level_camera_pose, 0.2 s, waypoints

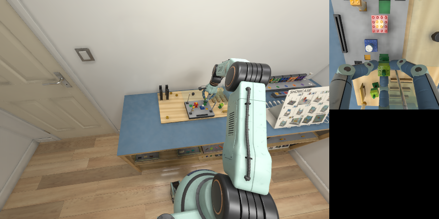R 340 656 603, -2 100 -2, 37 3 93, 23, tips 0 -20 146, 17 10 146, -16 9 145. Base. Head -7 53. Camera 764, 0 80 60, 100 0 0
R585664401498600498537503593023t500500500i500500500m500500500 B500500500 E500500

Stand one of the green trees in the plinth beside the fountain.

R585668401498600498537502593008t500512495i486490492m512492494
